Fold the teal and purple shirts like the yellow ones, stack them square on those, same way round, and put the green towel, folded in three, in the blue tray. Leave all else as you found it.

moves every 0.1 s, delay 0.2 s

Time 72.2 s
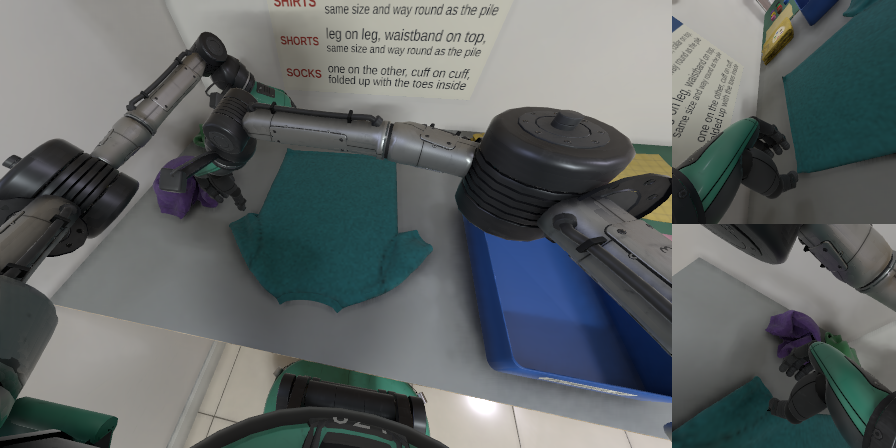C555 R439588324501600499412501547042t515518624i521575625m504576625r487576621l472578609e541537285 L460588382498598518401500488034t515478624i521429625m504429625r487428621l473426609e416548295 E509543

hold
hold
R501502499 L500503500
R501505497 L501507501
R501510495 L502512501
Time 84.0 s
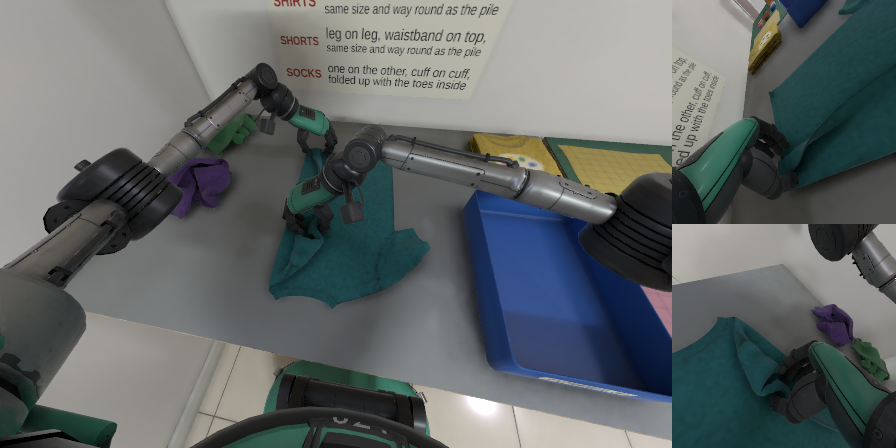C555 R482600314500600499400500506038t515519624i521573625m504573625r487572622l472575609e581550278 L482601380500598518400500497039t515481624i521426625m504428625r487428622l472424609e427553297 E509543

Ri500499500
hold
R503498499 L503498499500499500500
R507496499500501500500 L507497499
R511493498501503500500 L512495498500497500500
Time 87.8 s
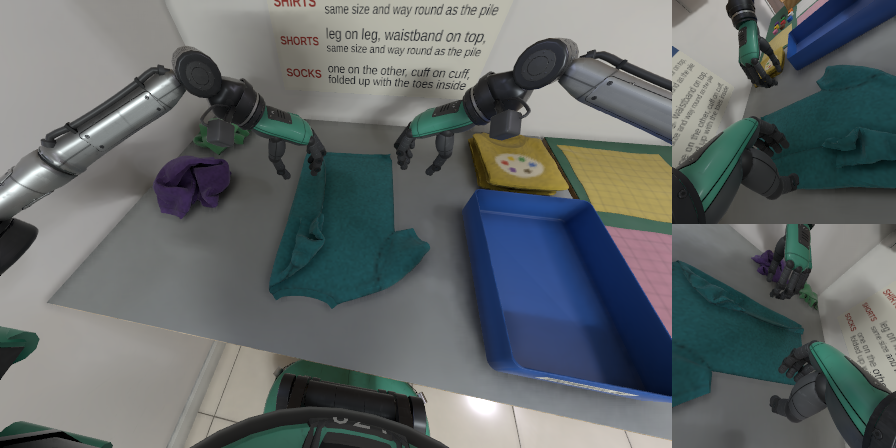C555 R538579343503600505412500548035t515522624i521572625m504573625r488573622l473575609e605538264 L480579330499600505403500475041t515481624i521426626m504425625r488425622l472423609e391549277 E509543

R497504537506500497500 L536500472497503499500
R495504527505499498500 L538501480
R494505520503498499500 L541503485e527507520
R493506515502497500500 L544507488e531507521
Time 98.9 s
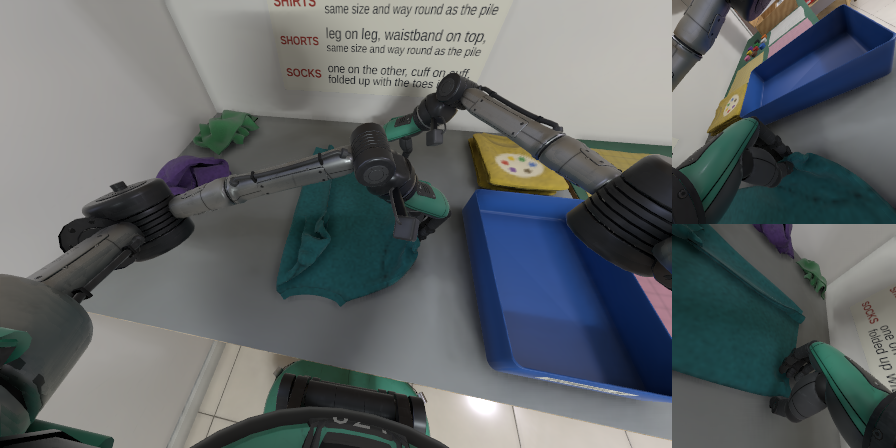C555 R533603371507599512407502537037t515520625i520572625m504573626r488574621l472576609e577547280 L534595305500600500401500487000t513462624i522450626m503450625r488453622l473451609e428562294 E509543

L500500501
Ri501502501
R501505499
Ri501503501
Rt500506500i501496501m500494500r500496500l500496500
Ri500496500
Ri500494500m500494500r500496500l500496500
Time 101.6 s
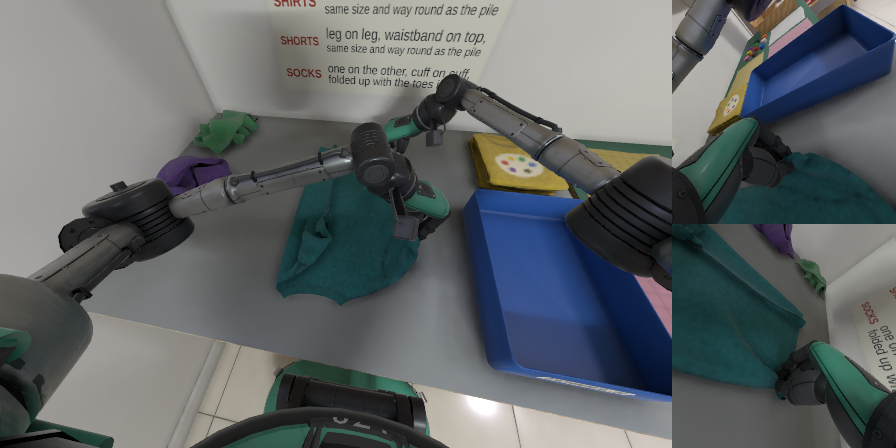C555 R533603372507599512407502537000t517545624i522560624m505549626r488549622l473551609e577547280 L534595305500600500401500487000t513462624i522450626m503450625r488453622l473451609e428562294 E509543

Rm502493496
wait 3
R500502500 L497497501500501500500
R499498500500500500500 L494494501500502500500
R498492500500499501500 L490490502500503500500
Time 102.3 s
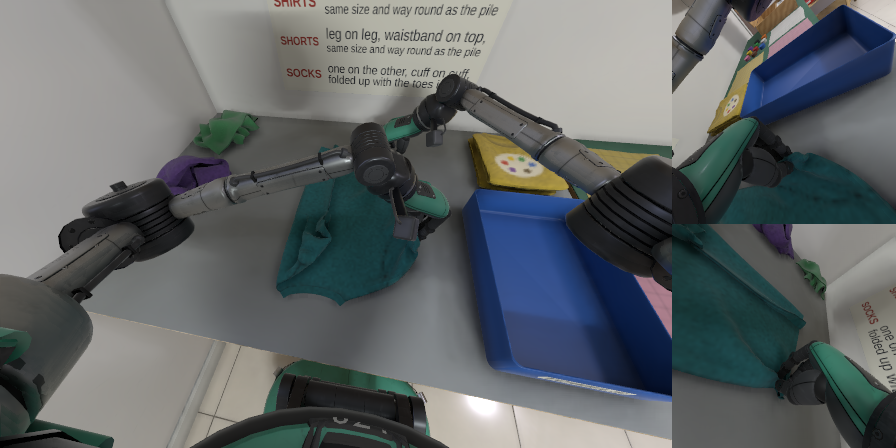C555 R533603371507599512407502537000t517546623i521561625m503545624r488549621l473551609e577547280 L534595305500600500401500487000t513462624i522450626m503450625r488453622l473451609e428561294 E509543

R497486500 L487488502500504500500
R497483500501499501500 L485487502500504500500
R496485500501499501500 L484488502500504500500
R494488501500499501500 L483489502500505501500
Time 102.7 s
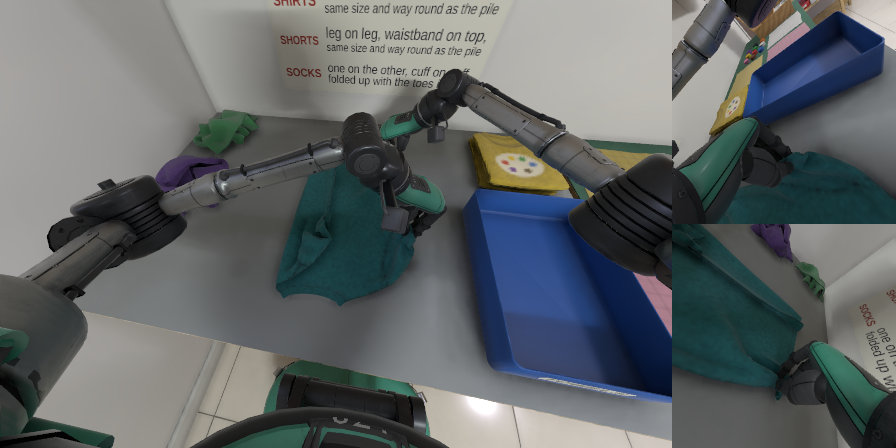C555 R532600371506599512407501536000t517547623i521561625m503545624r488549621l473551609e577546280 L530591306500600500400500491000t514462624i522450626m503450625r488453622l473451609e424559294 E509543

R491490501 L483491502500505501500
R489492501500498500500 L482492503500505500500
R487492501 L481493502500505500500
R486492502 L481493503500505500500
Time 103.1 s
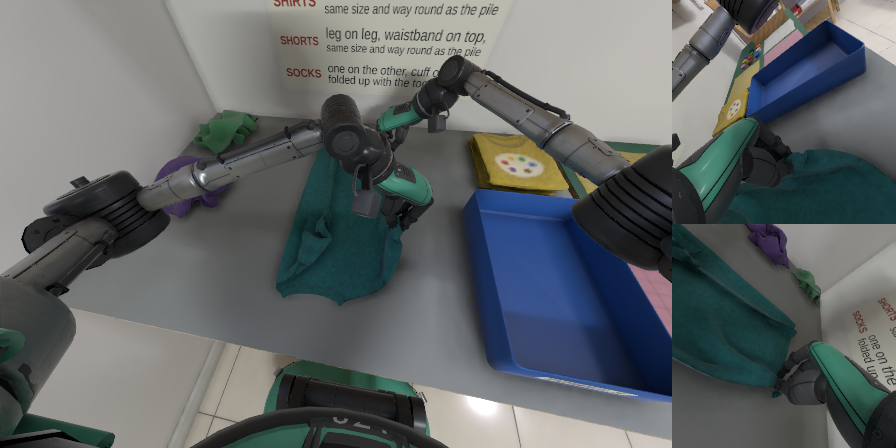C555 R529595372505599513406500535000t517547623i521561625m503545624r488549621l473551609e576544281 L523587307500600501400500497000t514462624i522450626m503450625r488453622l473451609e419557293 E509543

R487492502500499500500e490492505 L482494503500504500500
R489494502 L485495502499504500500
R492496501500499500500 L489496501
R495498500 L494498500500501501500
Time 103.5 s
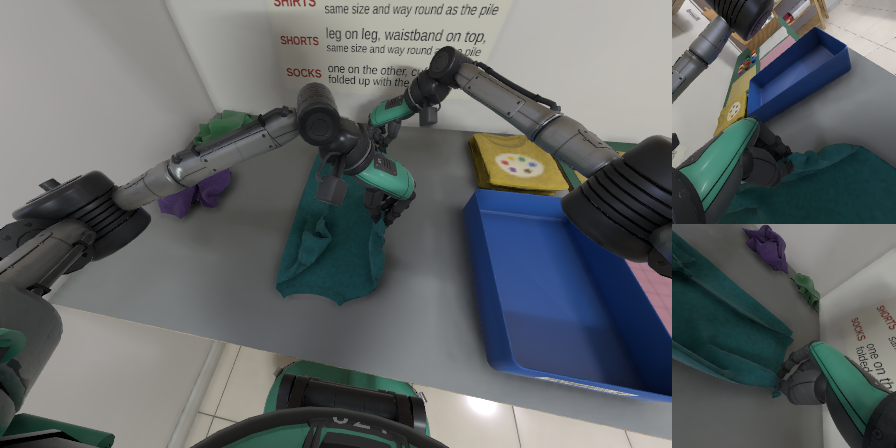C555 R524592372504599513405500532000t517547623i521561625m503545624r488549621l473551609e572542283 L516584308501600501400501504000t514462624i522450626m503450625r488453622l473451609e413556291 E509543

L498499500
hold
hold
hold
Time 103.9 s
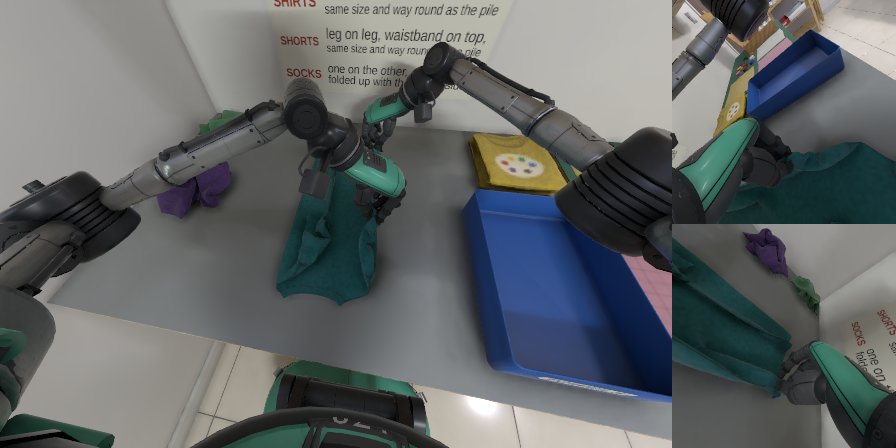C555 R522592373504599513405500532000t517547623i521561625m503545624r488549621l473551609e571541283 L514583308500600501400500505000t514462624i522450626m503450625r488453622l473451609e412556291 E509543

R499500500 L496501500500501500500
R497501500 L492503501500502500500
R495502501 L487504502500503500500
R493503501 L483505503500504500500
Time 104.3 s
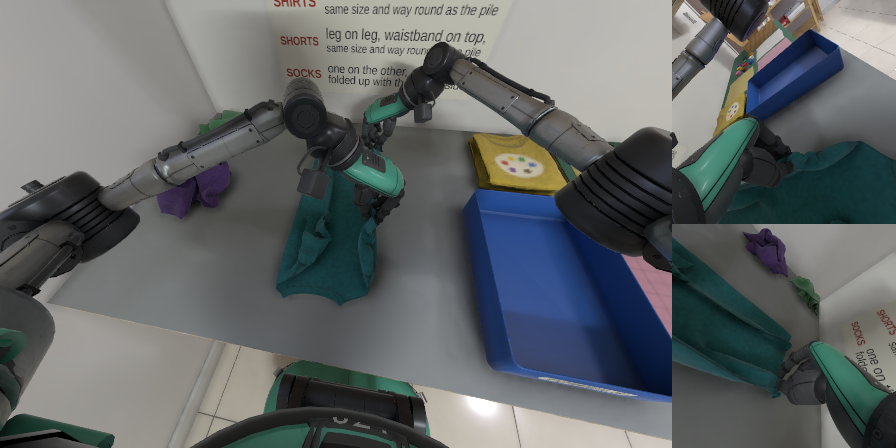C555 R522592373504599513405500532000t517547623i521561625m503545624r488549621l473551609e570541283 L512584309500600501400500507000t514462624i522450626m503450625r488453622l473451609e411556290 E509543

R492503501 L481506503500505500500
R492503501 L480507502500504500500
R493503501 L481507502500504500500e486497492
R493503500 L483507502499504500500
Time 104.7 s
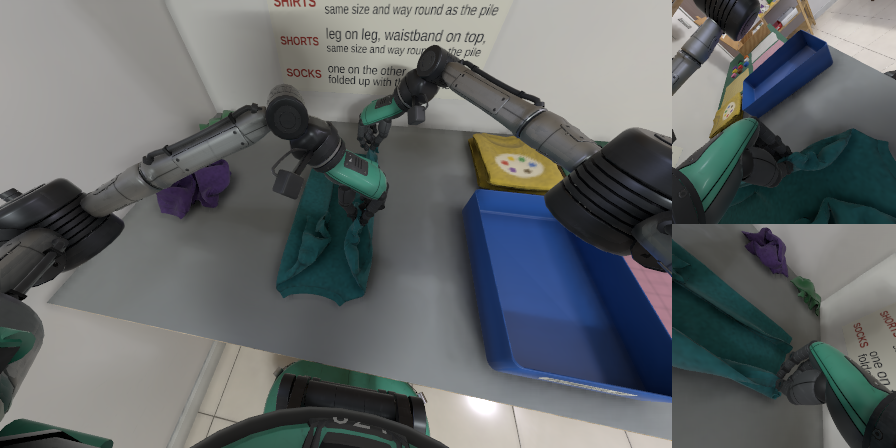C555 R519593373504599513405500532000t517547623i521561625m503545624r488549621l473551609e568542284 L505586310500600501401500512000t514462624i522450626m503450625r488453622l473451609e406556287 E509543

R493504500 L485508503499504501500
R494505501 L486510502500504501500
R495507501 L488512502500504500500
R495508500 L489514501500503500500
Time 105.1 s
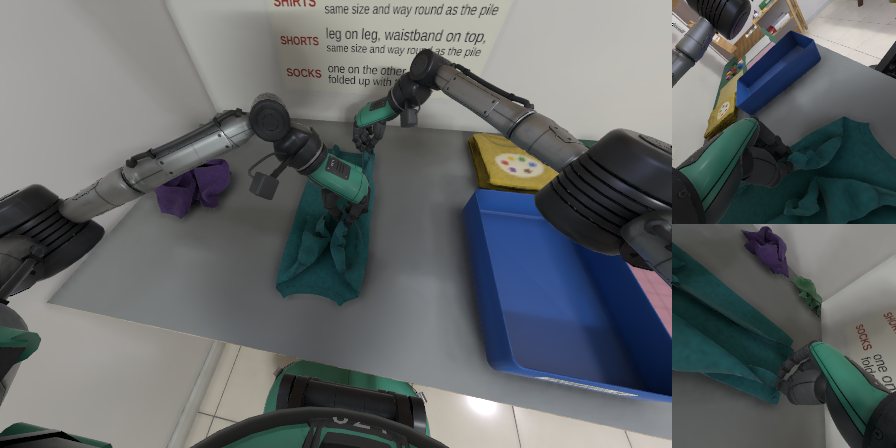C555 R516595374504599513405500532000t517547623i521561625m503545624r488549621l473551609e565542284 L499589311500600500402500518000t514462624i522450626m503450625r488453622l473451609e401556284 E509543

R495510500 L490517501500502500500
R496510501 L491517501500502500500
R496509501 L493514501500502500500
R497506500 L494510501500502500500
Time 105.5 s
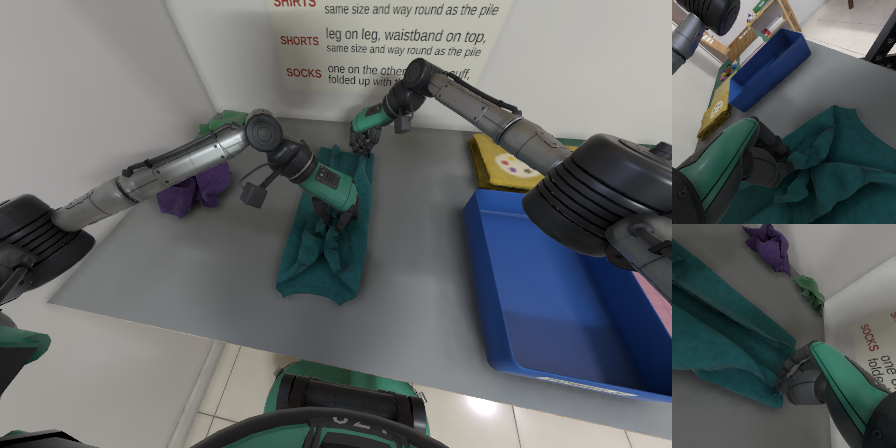C555 R514599374504599513405500532000t517547623i521561625m503545624r488549621l473551609e563544284 L495596311500600500402500521000t514462624i522450626m503450625r488453622l473451609e399557281 E509543

L497506500
hold
hold
R500500500
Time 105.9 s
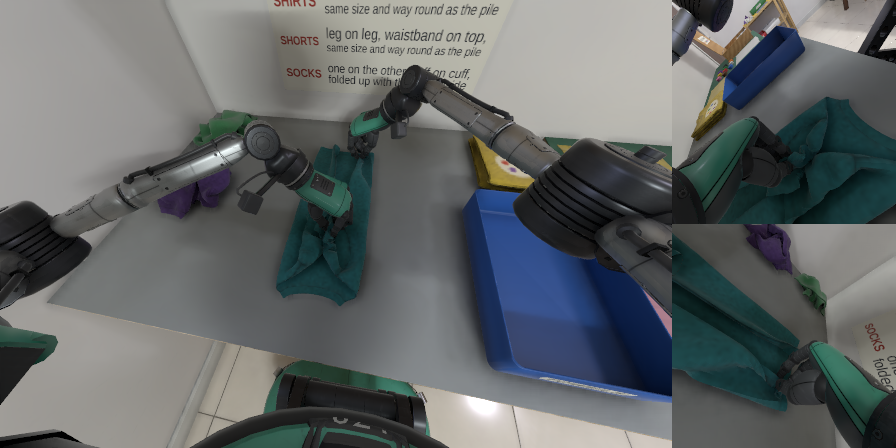C555 R514600374504599513405500532000t517547623i521562625m503544624r488549621l473551609e562545284 L493599311500600500403500523000t514462624i522450626m503450625r488453622l473451609e398558280 E509543

hold
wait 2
Rt502522488i500487495m502497497r500503501l499502501 Lt505472487i497516493m501507497r500498500l499498500
Rt500502497i500498499m500509501r499512501l497511502 Lt503490495i499500498m501494499r499489501l498492501
Rt499480501i500509500m500525502r499522501l499521501 Lt501513500i500482500m501484500r499479502l498479501
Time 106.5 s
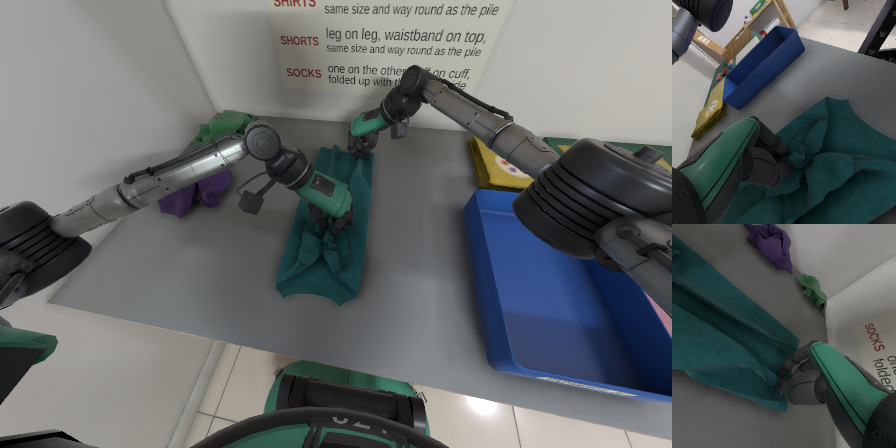C555 R514600374504599513405500532000t517547623i521562625m503545624r488550622l472551609e561545284 L493599311500600500403500523000t514462624i522450626m503450625r488452622l473451609e398558280 E509543

Rt498471502i500513501m500528502r500519500l501523500 Lt501522501i499477501m501479500r500479500l499477500
Rt498470503i500514501m501523501r501510499 Lt501525502i498479500m501483500r501481499l501484499
Rt499484500i500507500r501508499l502508499 Lt500513500i499488499m500488500r501490498l501492499
Rt499495500m500503499 Lt500503500l501494499
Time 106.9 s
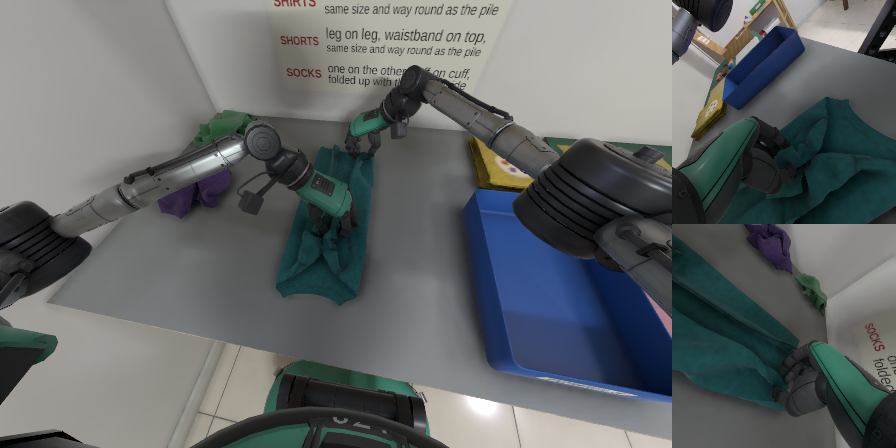C555 R514600374504599513405500532035t516523624i521574626m504572626r487570622l472575610e561544284 L493599311500600500403500523034t515479625i521429626m504430625r487429623l471428610e398558280 E509543

Li500498500
hold
hold
hold
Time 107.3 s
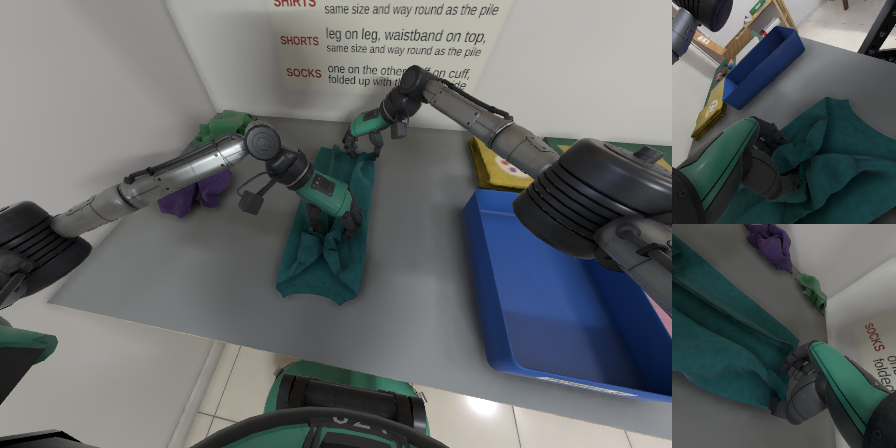C555 R514600374504599513405500532042t515518624i521576625m504575625r488576622l473578609e561544284 L493599311500600500403500523043t515482625i521424626m504424625r488424621l472422609e398558280 E509543

hold
R498499500 L499500500
R495499501500501500500 L497500500500499500500
R491497501500502500500 L494497501500497500500
R489493501500503500500 L490491501500494500500
R491488500500505500500 L487487501500492500500
R497486498499506500500 L486486500500491500500
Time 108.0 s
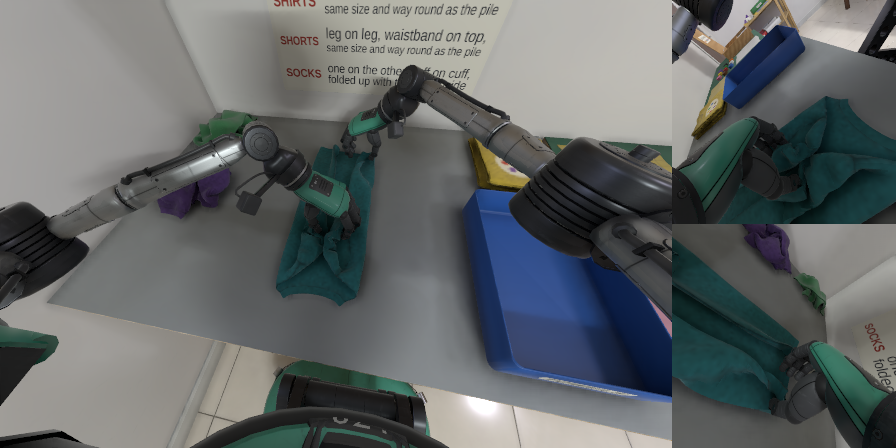C555 R511600374504599513406500534042t515518624i521576625m504575625r488576622l473578609e560544285 L491598312500600500402500521043t515482625i521424626m504424625r488424621l472422609e396557279 E509543

R503486494499506501500 L486486498500491500500
R505486490499505501500 L487486497500491500500
R507485488499505501500e528493495 L487486496500490500500
R507484486499505501500 L486487495500490500500
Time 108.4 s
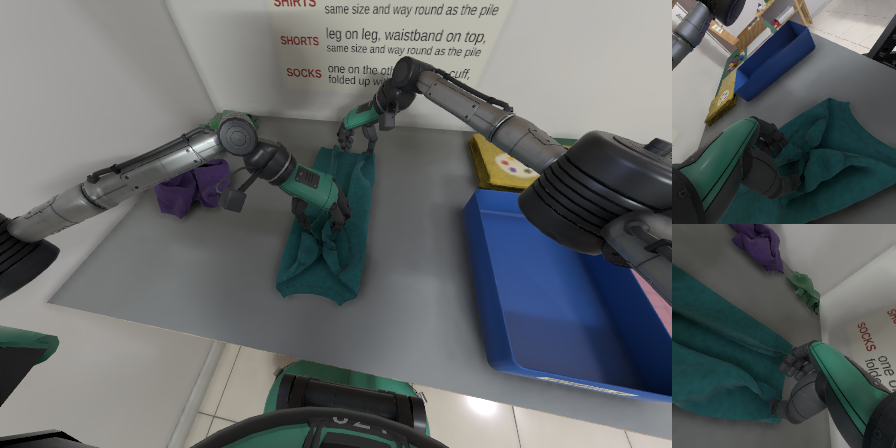C555 R510595373505599511409500541042t515518624i521576625m504575625r488576622l473578609e567543284 L486593311500600500400500508043t515482625i521424626m504424625r488424621l472422609e390553274 E509543

R509483485498506501500 L486487494500490500500
R509484484498506501500 L486487493500491500500
R509483485498506501500 L486487493500491500500
R509483485499505500500 L486486493500491500500
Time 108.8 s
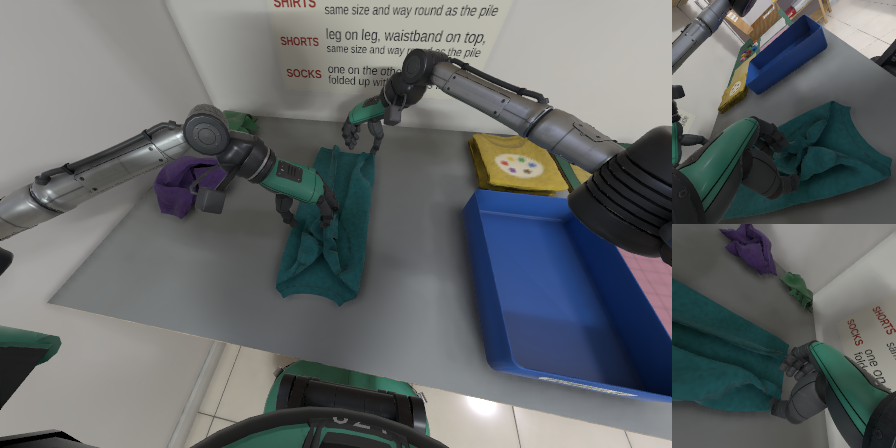C555 R514588368505599509412500548042t515518624i521576625m504575625r488576622l473578609e577540281 L481588310500600501400500494043t515482625i521424626m504424625r488424621l472422609e384548269 E509543

R508485487499505500500 L488488494499492500500
R506489490499504500500 L490490496499493500500
R503493494 L494494498
L497497499500498500500
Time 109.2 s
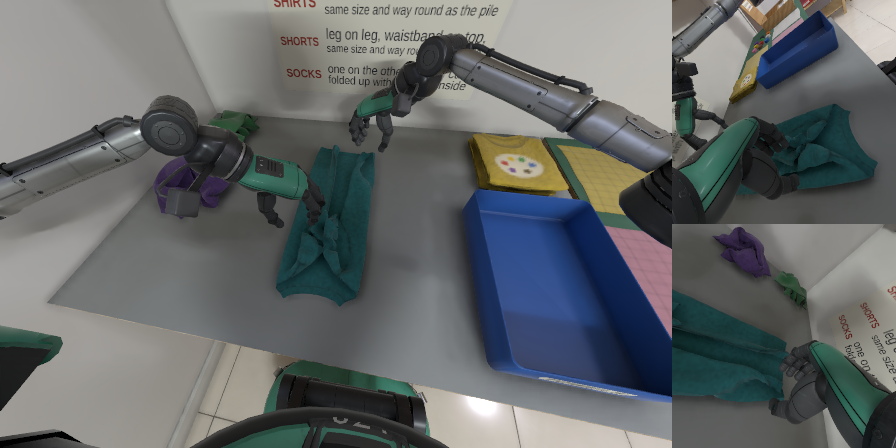C555 R517582362505600508416500554042t515518624i521576625m504575625r488576622l473578609e585537279 L475582307500600500401500483043t515482625i521424626m504424625r488424621l472422609e379543263 E509543

hold
hold
hold
hold
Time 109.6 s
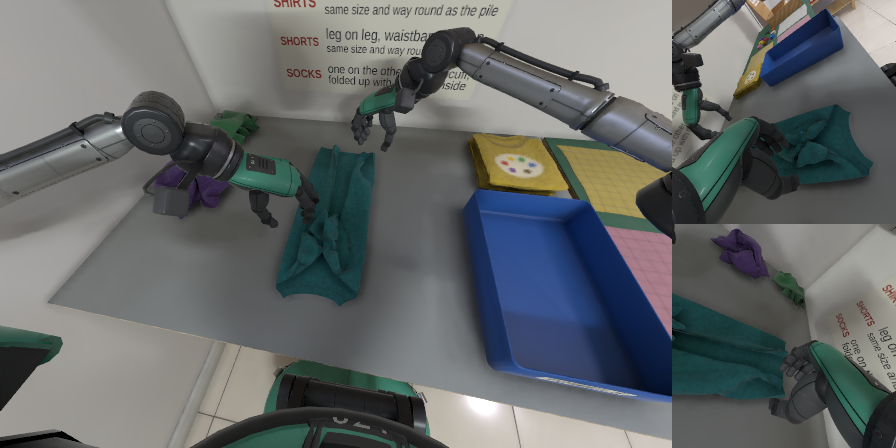C555 R517581361505600507417500555042t515518624i521576625m504575625r488576622l473578609e585537278 L474581307500600500402500480043t515482625i521424626m504424625r488424621l472422609e378542262 E509543

hold
R500500500 L500501500
R500501500e499497499 Le500495500
Re498494498 L500501500e500492499
Re496491497 Le501489497
R500501499e494490496 Le502489496
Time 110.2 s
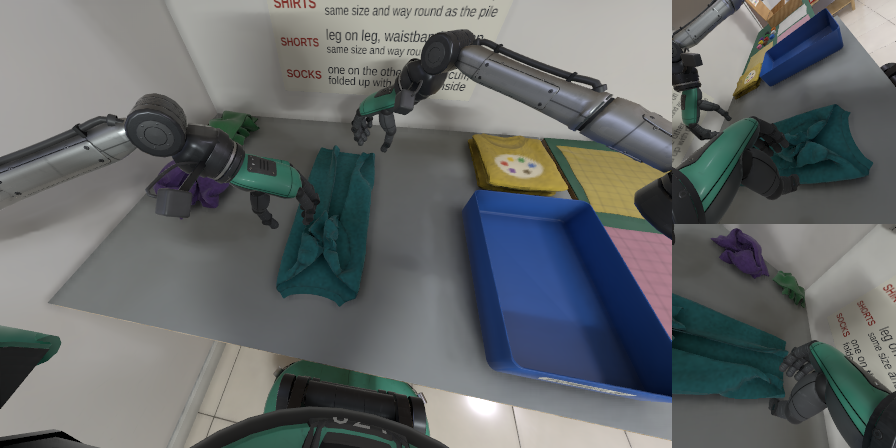C555 R518583362505600507417500555042t515518624i521576625m504575625r488576622l473578609e585537278 L474583307500600500402500480043t515482625i521424626m504424625r488424621l472422609e378541262 E509543

Re493488495 Le502487496
Re492488495 Le502485496
Re491488494 Le502485496
Re490486494 Le503484496
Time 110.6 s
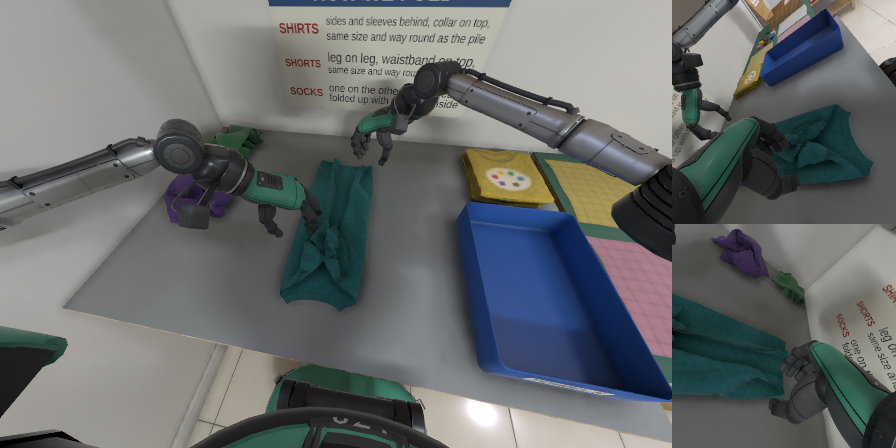C552 R518591365505600507417500555042t515518624i521576625m504575625r488576622l473578609e583541280 L475591311500600500402500480043t515482625i521424626m504424625r488424621l472422609e380545265 E509543

Re489486494 Le503484496
Re489486495 Le503484497
R500500500e490488495 L500500500e503486497
Re491489496 Le503488498
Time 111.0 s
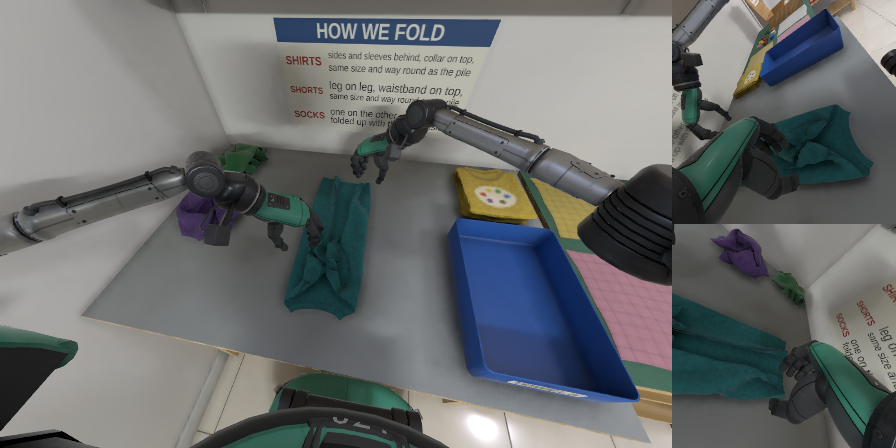C550 R519602369505600507417500555042t515518624i521576625m504575625r488576622l473578609e579546283 L475602315500600500402500480043t515482625i521424626m504424625r488424621l472422609e382549268 E509543

R500499500e492491497 L500499500e502490498
Re494493497 L500499500e502492498
Le501495499
hold
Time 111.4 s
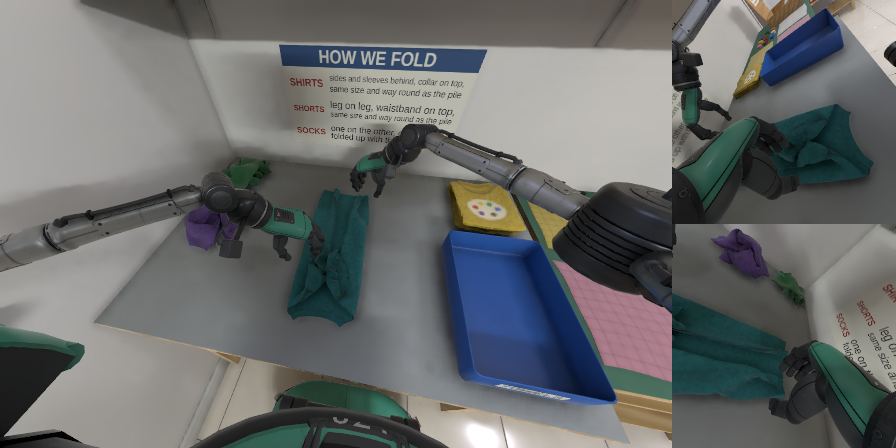C549 R520609372505600507417500555042t515518624i521576625m504575625r488576622l473578609e577550284 L476610318500600500402500480043t515482625i521424626m504424625r488424621l472422609e383552269 E509543

hold
hold
hold
hold
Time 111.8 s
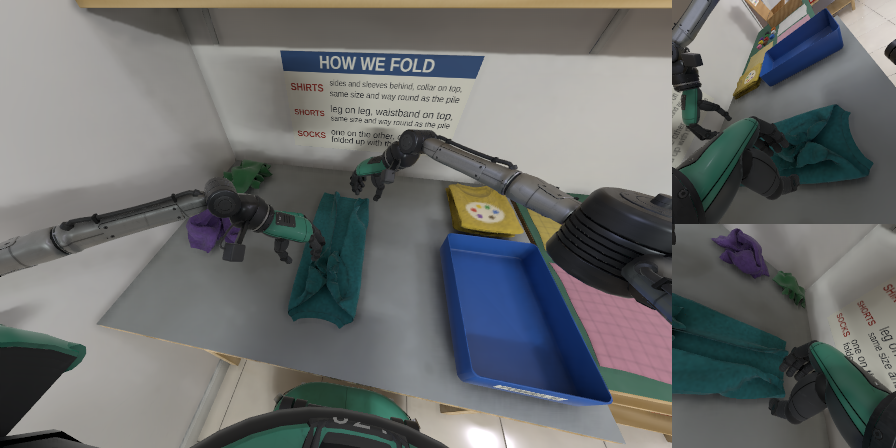C548 R520610372505600507417500555042t515518624i521576625m504575625r488576622l473578609e576550284 L476610318500600500402500480043t515482625i521424626m504424625r488424621l472422609e383553270 E509543

R499498490500502501500 L499499497500498500500
R498498478499504501500 L498499495500496500500
R497498463499507501500 L497499492500493500500
R496497453498508502500e538491482 L496499490500491500500
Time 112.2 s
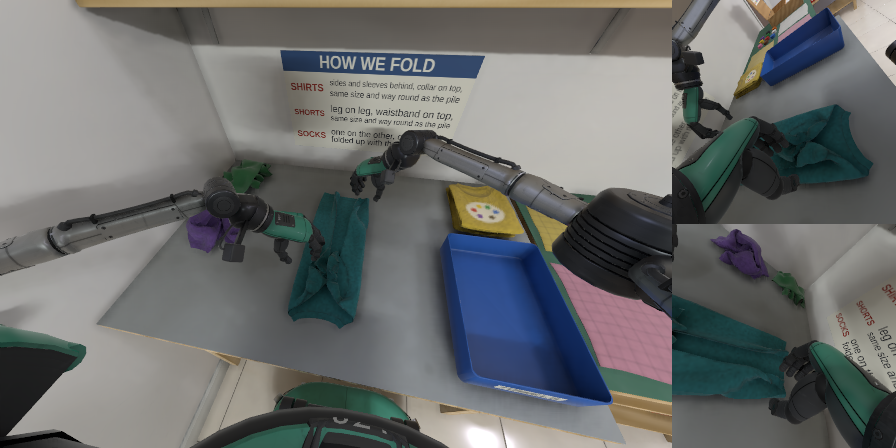C548 R519610368505600507418500557042t515518624i521576625m504575625r488576622l473578609e581550282 L476610317500600500403500478043t515482625i521424626m504424625r488424621l472422609e383552269 E509543

R495497447498509502500 L495500489500489500500
R495496446498509502500 L495500489500489500500
R495497447498509502500 L495501489500490500500
R495498448497509502500 L495500489500490500500
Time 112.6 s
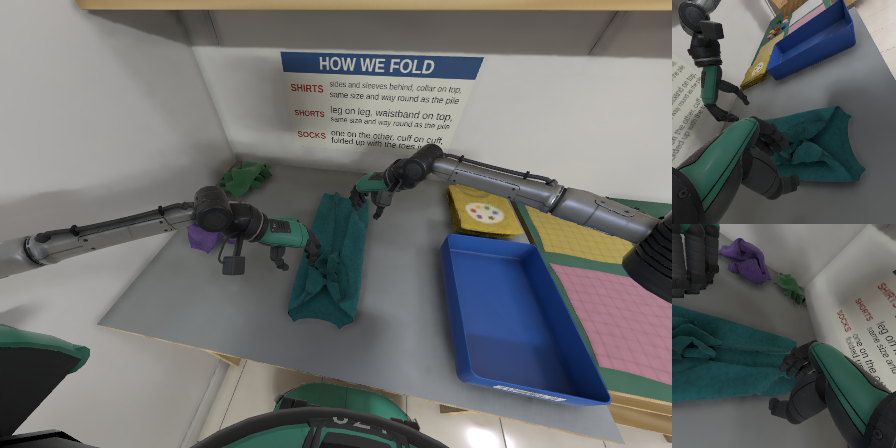C548 R517609349503600505426499567042t515518624i521576625m504575625r488576622l473578609e595547275 L474611314500600500407500464043t515482625i521424626m504424625r488424621l472422609e379550265 E509543

R494498449497509502500 L496500489500490500500
R494499449497510502500e517502484 L496500488500489500500
R494499450498510501500e513503486 L496500487500489500500
R493501451498509501500e510505488 L497501487500489500500
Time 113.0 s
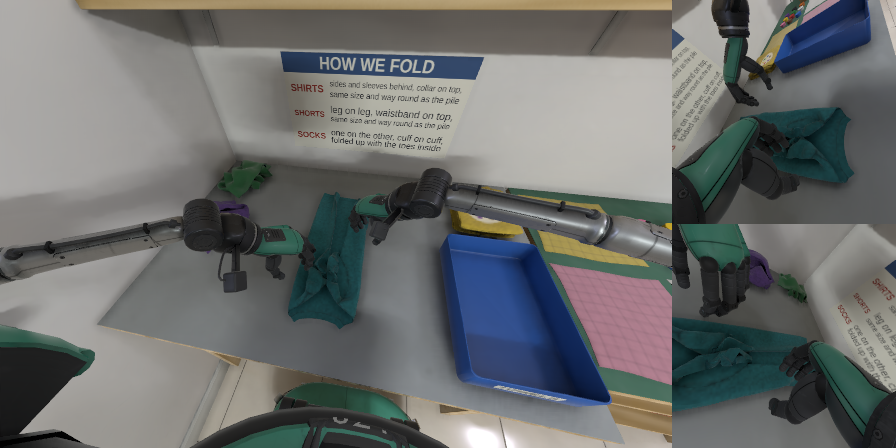C548 R515608328500600502435499576042t515518624i521576625m504575625r488576622l473578609e604548267 L472611309500600500413500451043t515482625i521424626m504424625r488424621l472422609e377547261 E509543

R489506453498509501500 L498506486500489501500
R486514454498509500500 L499511484500489501500
R481520456499509500500 L499515484500489500500
R481522459500508500500 L500515487500490499500
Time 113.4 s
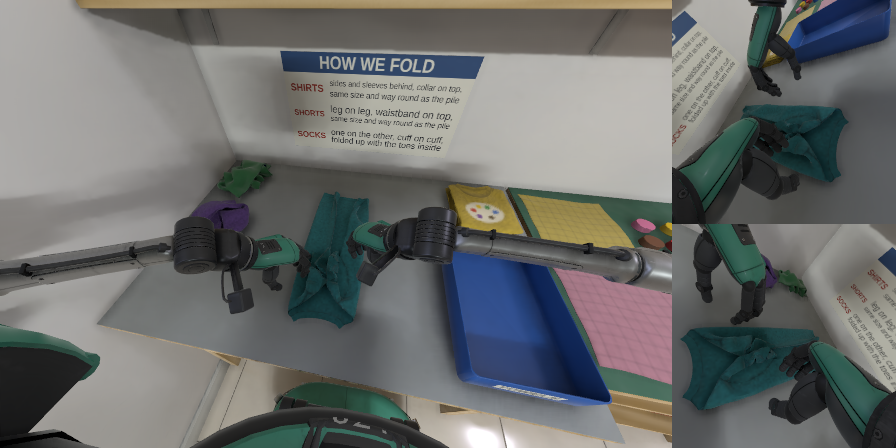C548 R511611309499600500446500584042t515518624i521576625m504575625r488576622l473578609e606552263 L471613303499600500421500438043t515482625i521424626m504424625r488424621l472422609e376545258 E509543

R486516473500505500500 L500510493
hold
L500500500
hold
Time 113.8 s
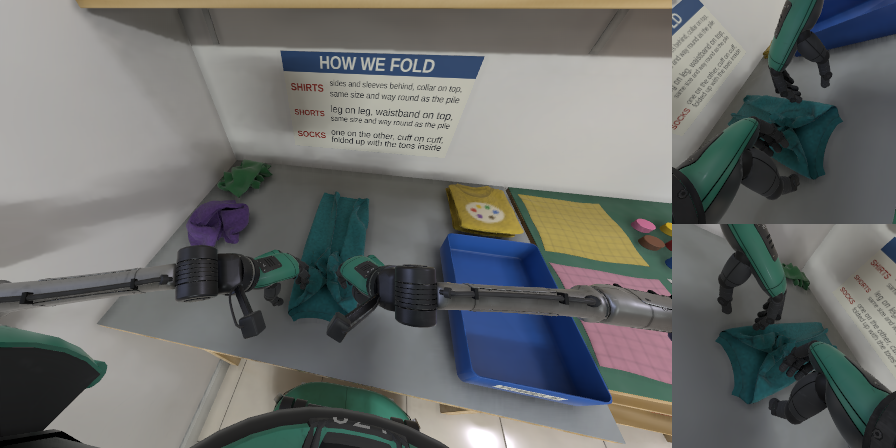C548 R506617298499600500452499588042t515518624i521576625m504575625r488576622l473578609e603560263 L471617300500600500427500432043t515482625i521424626m504424625r488424621l472422609e376547257 E509543

hold
hold
R500503498t500503500i500498500m500498500r500497500l500499500 L500502500t500497500i500503500m500503500r500503500l500503500
R499507497t500504500i500499500m500499500l500497500 L500506499501500500500t500496500i500502500m500501500
R498511495501501500500t501511499i500496500m500498500e498504499 L500510499t501489498i500505499m500502499
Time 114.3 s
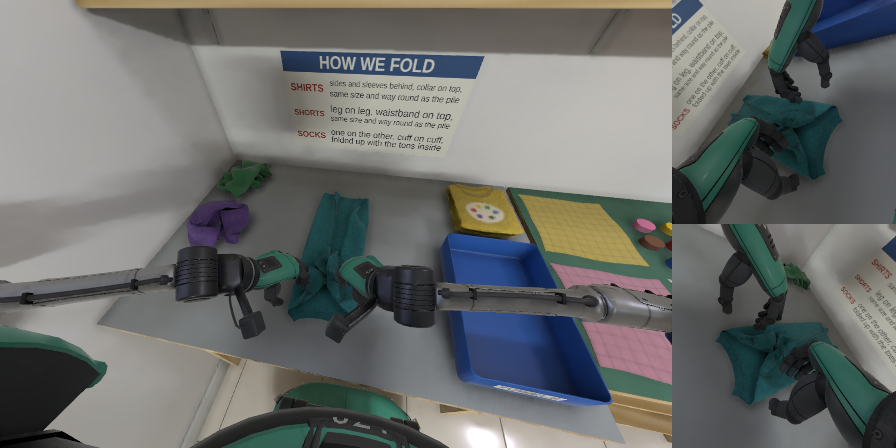C548 R506617298499600500452500588042t515518624i521576625m504575625r488576622l473578609e603560263 L471617300500600500427500432043t515482625i521424626m504424625r488425621l472422609e376547257 E509543

R497513494t500501500i500501500m500500501 L500513498501499499500t500498500i500501500m500501500
R497515493502500501500t500506499i500497500m500498500 L500514498t500501500i500501500m500502500
R497516493t500496500i500499500 L500515497501499499500
R498516494 L500515498502500499500
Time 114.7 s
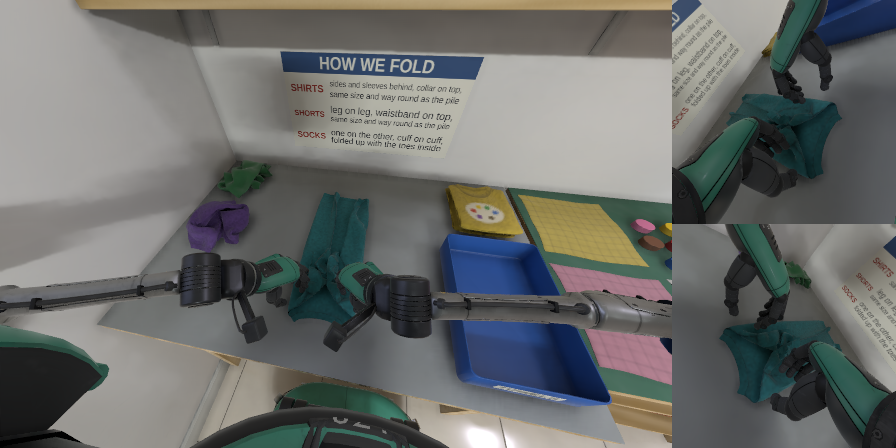C548 R505622296499600501453499588034t515525624i521574625m504574626r488573622l473575609e602563262 L471622299501600501427501431033t516475624i521428625m504427625r488427621l472425609e376549257 E509543

R499516496501500500500 L500516497
R499517497 L500517497501500499500
R499516498 L500516497
R499513498501500501500 L500513498
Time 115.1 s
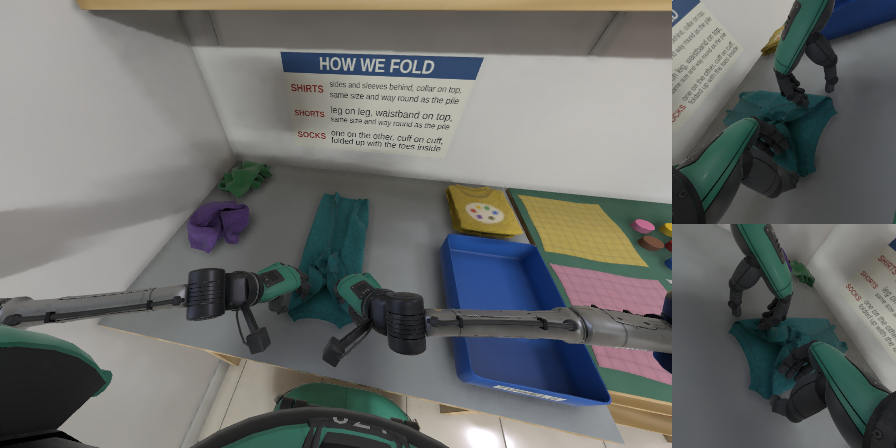C548 R504628294499600503453497588035t515522624i521572625m504572625r488573622l473575609e601567260 L471628298502600503427503431035t515478624i521428625m504428625r488427621l472425609e376552256 E509543

R500509499 L500509498
R501505499 L500505499
R501504499 Lm500499501
Rt500499501 Li501500500
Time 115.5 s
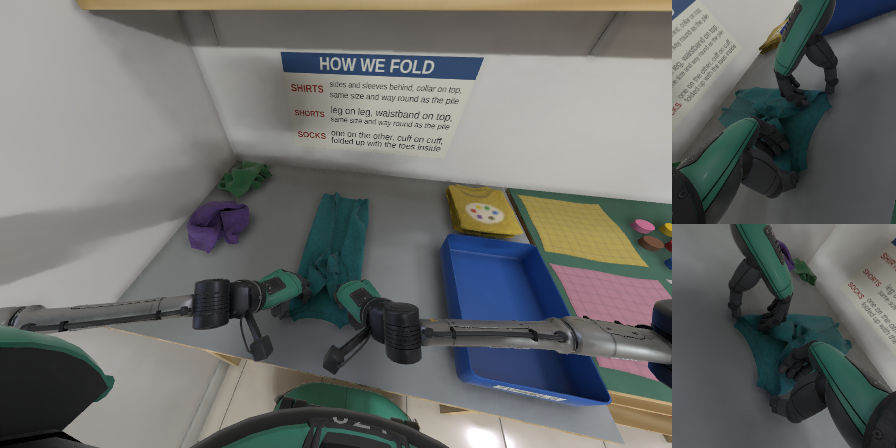C548 R504633294498600504453495588035t515522624i521572625m504572625r488573622l473575609e601569259 L471632298503600504428505431035t515478624i520428625m504428625r488427621l472425609e377554256 E509543

Ri500500501 Lt501501500
hold
Rt500504500i500496500m500496500r500495500l500496500 Lt500496500i500504500m500504500r500505500l500506500
Ri500494500 L500504499
Rt500505500i500494500m500496500r500495500l500496500 Lm500505500r500505500l500506500
Ri500494500m500496501r500495500l500495500 Lt501495500i500504500m500504500r500505500l500505500
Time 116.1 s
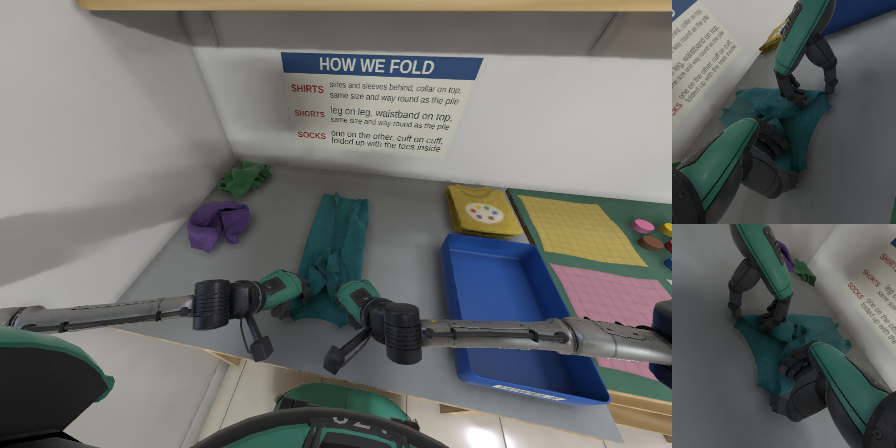C548 R504632294498600504453495588033t515523624i521571626m504571625r488571622l473573609e601569260 L471632298503600504428505431034t514478624i521429625m504430625r488430621l472428609e377554256 E509543

Rt500505500i500493500m500496501r500495500 Li500504500m500504500r500505500l500505500
Rt500506500i500493499m500495500r500495500l500495500 Lt501495500m500504500r500505500l500505500
Rt500506500i500492499m500494500r500495500l500495500 Lt500495500i500504500m500504500r500505500l500505500
R501505499499500499500t500505500i500492499m500495500r500495500l500495500 Lt500495500i500504500m500504500r500505500l500505500
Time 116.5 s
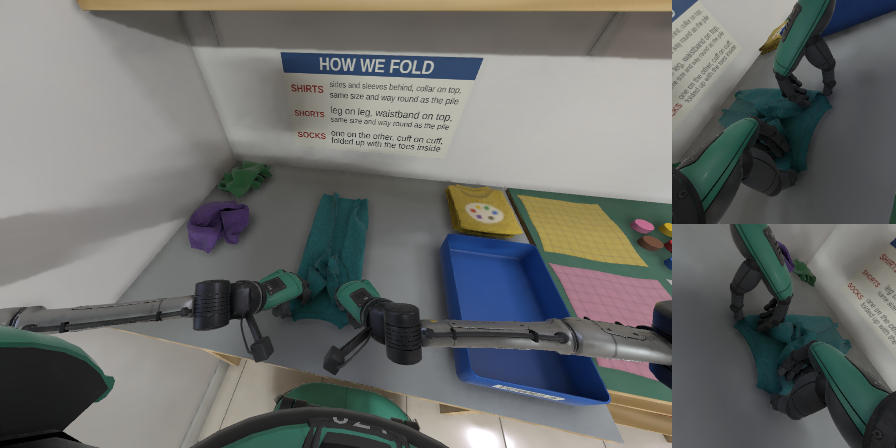C548 R504632294497600505453495588024t515526625i521566626m504566626r488565622l473568609e601569259 L472632298503600504428505431026t515474624i521432625m504434625r488436622l472435609e377554256 E509543

Rt500506500m500495500r500495500l500494500 Lt500495500i500505500m500505500r500505500l500505500
Rt500507500i500493500m500495500r500495500l500494500 Lt500495500i500505500r500505500l500505500
Rt500506500i500499500m500495500r500495500l500494500 Lt500495500i500505500m500505500r500505500l500505500
Rt500506499m500495500r500495500l500494500 Lt500495500i500501500m500505500r500505500l500505500
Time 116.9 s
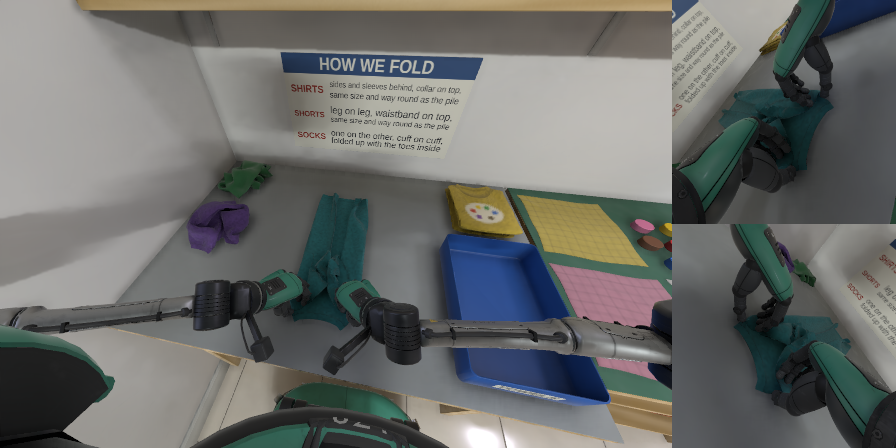C548 R503632294498600505453495588013t515532625i521560626m504561625r488559622l472561610e600569260 L472632298503600504428505431018t515469624i521435626m504437625r488442622l472441609e377554256 E509543

R502505498t500507500i500500499m500494500r500495500l500494500 L497505499t500495500m500505500r500505500l500505500
Rm500499499r500494500l500494500 Lt500495500m500506500r500505500l500505500
Rt500505500r500494500l500494500 Lt500494500m500501500r500506500l500505500
Rt500507499m500501500 Lt500494500
